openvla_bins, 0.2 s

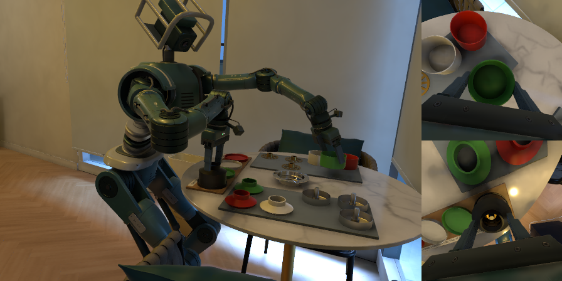R 7 76 1088, -10 96 27, -46 20 -87, 64. L 450 58 1234, 40 86 32, 26 23 -94, 89. Base. Camera 1159, 4 -97 -24

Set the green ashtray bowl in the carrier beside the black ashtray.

130 119 125 128 128 128 149 88 125 123 128 122 125 193 128 128 128
